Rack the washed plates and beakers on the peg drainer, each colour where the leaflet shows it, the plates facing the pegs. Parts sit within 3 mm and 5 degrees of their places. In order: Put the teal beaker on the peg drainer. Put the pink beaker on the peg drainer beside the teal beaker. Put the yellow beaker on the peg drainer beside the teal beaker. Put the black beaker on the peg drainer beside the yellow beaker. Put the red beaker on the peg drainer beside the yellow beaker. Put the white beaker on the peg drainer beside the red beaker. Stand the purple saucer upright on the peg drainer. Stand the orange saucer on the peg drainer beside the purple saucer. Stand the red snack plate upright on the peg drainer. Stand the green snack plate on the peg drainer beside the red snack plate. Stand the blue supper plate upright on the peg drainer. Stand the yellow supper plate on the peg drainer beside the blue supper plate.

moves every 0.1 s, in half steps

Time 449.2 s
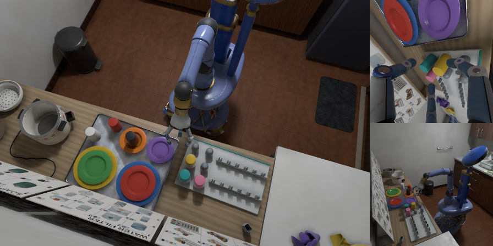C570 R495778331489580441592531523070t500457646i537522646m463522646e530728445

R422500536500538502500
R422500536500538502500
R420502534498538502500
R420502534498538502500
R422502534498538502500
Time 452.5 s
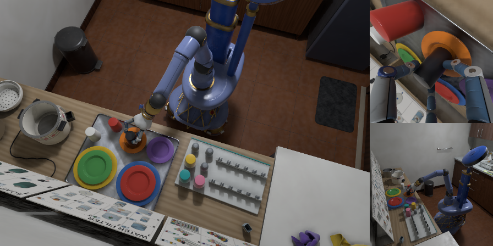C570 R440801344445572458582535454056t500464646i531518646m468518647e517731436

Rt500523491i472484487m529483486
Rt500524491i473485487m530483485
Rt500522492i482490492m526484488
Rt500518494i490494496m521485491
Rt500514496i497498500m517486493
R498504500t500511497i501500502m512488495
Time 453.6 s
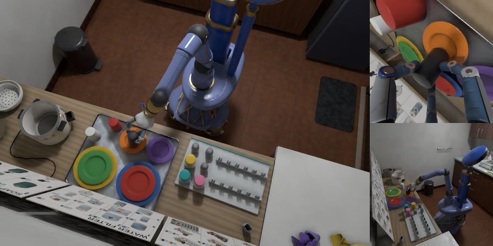C570 R446793342448573455584535459049t500465646i524514645m471517646e519730438

R573440471502476498500t500506499i500500499m504492498
R585440467504474498500t500508498i498499499m506492497
R590442465504472498500t500510497i497498499m509490496
R592444462504470498500t500511497i496498499m509489496
R592448462504472498500t500510497i498499500m508489497
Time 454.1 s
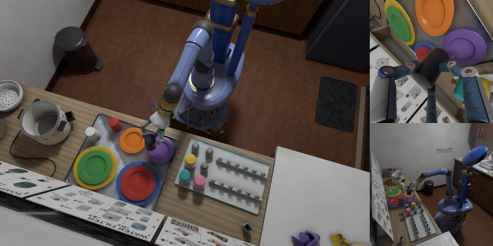C570 R467779334460575447591535480047t500465646i522513644m471518646e525729441

R594452460504472498500t500509498i499500500
R596456462504472498500t500508498i501501501m507489497
R596460462504470498500t500507498i502501500m506490497
R598464460504470498500i503501501m505491498
R598472460504472498500t500506499i501500500m505492498
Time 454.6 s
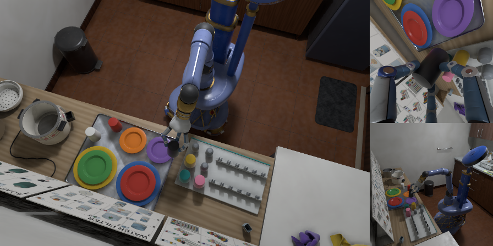C570 R496767322477578441594534508049t500465646i524514644m470517646e526729439

R600480459504472498500t500509498i499499500m507491498
R600496459502472498500i497498499m508490497
R598514460502472498500
R586538463504472498500t500506498i499500500m507491497e486510471
R571558469504472498500t500505499i504502501m505492498e485510476
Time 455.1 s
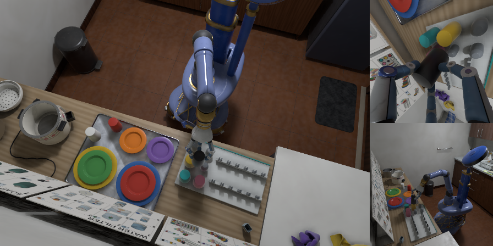C570 R522771312493580440589532533048t500465646i522513644m470517646e524731431

R548570480502474498500t500504499i505503501m504493498e488506483
R531570490502478498500t500504499i503502501m504495499
R512552497502486498500t500506498i500500499m506494498
R504530498t500509498i496497499m508491497
R502510500500498500500t500510497i494497498m510490496
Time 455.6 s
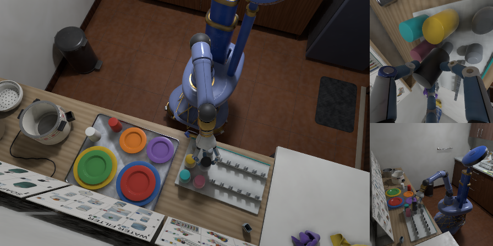C570 R528784309502581441584530545049t500465646i524513644m470518646e522733428

Rt500510497i494497498m510489496
Rt500508497i497499499m509490496
Rt500507498i502501501m507490497
R498500500t500506499i504502502m506491498
Rt500506499m505491498
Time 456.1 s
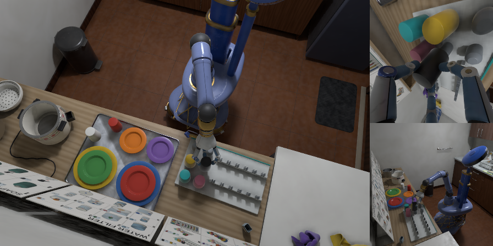C570 R528784309502581441584530545049t500465646i523514645m470518646e522733428

Ri501500500m506492498
Rm506492498
R500500500t500505499m505493498
R500508500502500498500t500506498m506492498
R502518500504500498500t500507498
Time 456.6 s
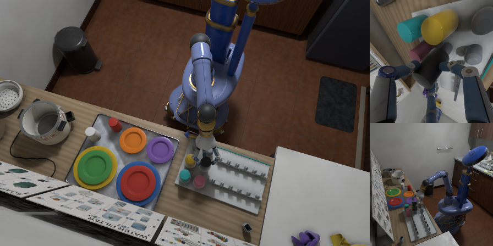C570 R528786309503581442584529546049t500465646i524513644m470518646e522733427

R500536500504500500500
R500552500504500500500t500508498i499500500
R500556502m507491497
R502550502t500507498
R500534502t500506498m506491497
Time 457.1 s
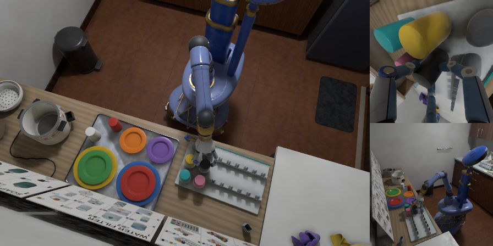C570 R528797309503583444584528546048t500465646i523513644m470518646e520734425

R500520500
hold
R500502500t500508498m507491498
Rt500510498i498499499m508490497
Rt500510497i497498498m509489496
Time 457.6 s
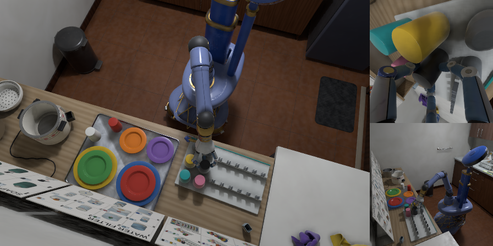C570 R528800309503583444584528546047t500465646i521512643m470517646e520734425

Ri497498499
Rt500507498i500500501m508490497
Rt500505499i501501501m506493498
Rt500502500m502497500
Rt500499500i500500499m499500500
Ri501500499m499501500
Rt500498500i502501500m498501500
Rt500498500m498501500
Rt500498500i502501500
Ri502501500
R500498500t500499500i508504502
R500494500t500496500i511506502m497502500
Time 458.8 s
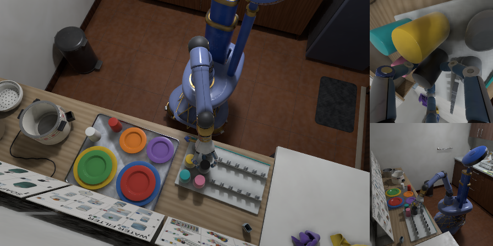C570 R528800309503583444584528546055t500461646i526515644m466520647e520734425

R500484500i510506502
R500466500
R500446502i503502501
R499430510i502501501
R499422522
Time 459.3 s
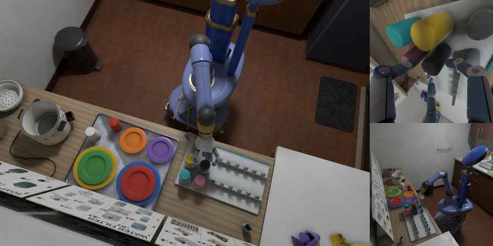C570 R528789310503582444584528546068t500458646i536521646m464521647e521733427

R500434534
R501454538
R499474528
R498490516
R499498506
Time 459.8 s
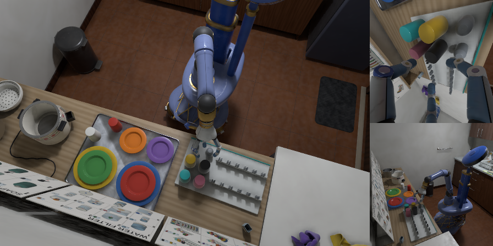C570 R528778318503582444584528546068t500458646i537521647m464521647e525730435

hold
hold
hold
hold
R485498508500504500500t500499501i501501500m499501500
R466498518500512500500
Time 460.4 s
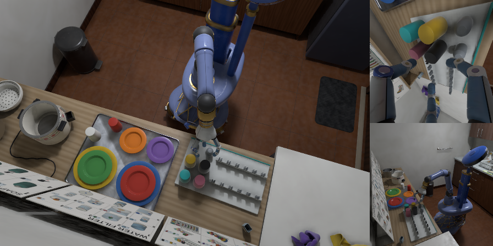C570 R527778319503583444585528545069t500458646i537521647m464521647e525730435

R441498531498522500500t500499500
R420498540498528502500m499500500
R409498548498532502500
R403500548500536502500
R401502551500538502500
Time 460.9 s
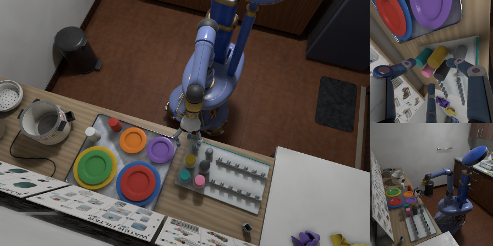C570 R505778329487582443593529521071t500457646i537522647m463522647e531728444

R400504551498538502500
R400504551498536502500
R400504551500536502500
R401504549500538502500
R401504549499538504500
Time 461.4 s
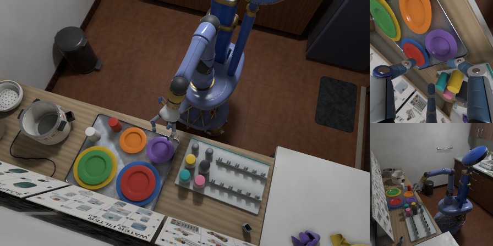C570 R480779342470581449595530492071t500457646i537522647m463522647e532728448

R399506549499538504500
R401506551498538502500
R401506549498538502500
R401506549498536502500
R399506549500536502500
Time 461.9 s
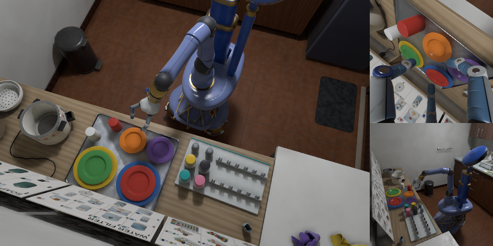C570 R450780356452579462585531457071t500457646i537522647m463522647e528728446

R401508549500536502500
R414508541499534504500
R432506533499526504500
R456504522500516502500
R477504511500508502500
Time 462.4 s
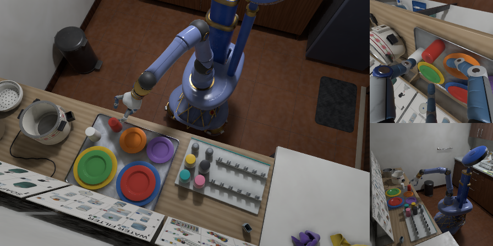C570 R430782366443578474571531437071t500456646i537522647m463522647e520729443

R492502503500504502500
hold
hold
hold
hold
R491506495498500502500
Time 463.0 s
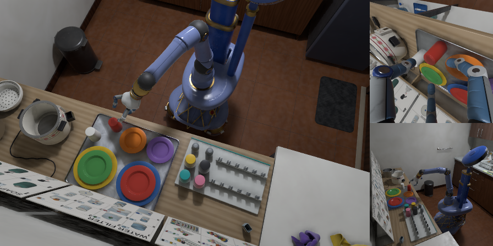C570 R428783367442578476569532436071t500456646i537522647m463522647e520730442

R479514491497500504500
R464528484497500506500
R455540481495500511500
R462552483495500511500
R474556487495500509500
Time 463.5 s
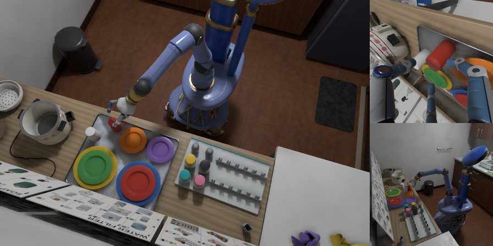C570 R419791363437573474567534434071t500456646i538522647m463522647e514731439

R487556494e479508493
R496550499t500502500i498498500m502499500
R498536500t500505500i496497500m504498500
R502522500i496497500
R500510502t500505500i495498500m504497500
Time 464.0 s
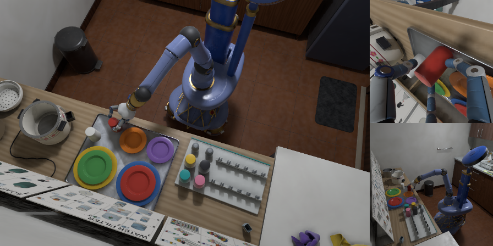C570 R418803362436572472567534434064t500460646i535520647m465520647e510733437

Rt500505500i495498500m504497500
R500500500t500505500i496498500m504497500
Rt500508498i489494497m511494497
Rt500517494i478487491m523487491
Rt500523491i472483486m529483486
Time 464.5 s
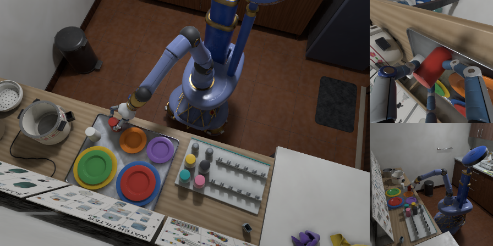C570 R418803362436572472567534434052t500466646i528516646m470518646e510733437

Rt500519493i478487490m525486489
Rt500516495i488493496m520487492
Rt500513496i492496498m516489494
Rt500511497i495497499m513489495
Rt500509498i497499500m511490496
R498498500t500508498i498499500m509491497
